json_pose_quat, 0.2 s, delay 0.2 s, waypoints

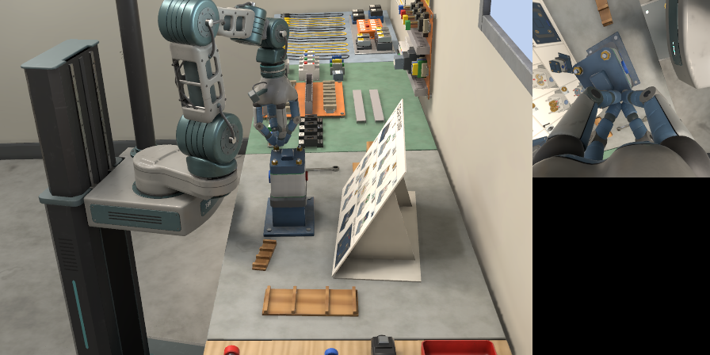R 311 149 1005, 5 -6 -100, -51 86 -8, 6, tips 0 -12 158, 13 0 158, 0 12 158, -12 0 158. Base. Camera 767 -1436 1713, -27 86 -44, 96 27 -5
{"arm": {"position": [0.311, 0.149, 1.005], "rotation": [0.019, -0.266, 0.963, -0.035], "gripper": 0.006, "thumb": [0.000, -0.012, 0.158], "index": [0.013, 0.000, 0.158], "middle": [0.000, 0.012, 0.158], "ring": [-0.012, 0.000, 0.158]}, "base": [0.000, 0.000, 0.000]}

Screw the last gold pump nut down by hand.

{"arm": {"position": [0.303, 0.147, 1.004], "rotation": [0.006, -0.685, 0.727, -0.042], "gripper": 0.004, "thumb": [0.000, -0.012, 0.157], "index": [0.010, 0.000, 0.157], "middle": [0.000, 0.011, 0.157], "ring": [-0.011, 0.000, 0.157]}, "base": [0.000, 0.000, 0.001]}
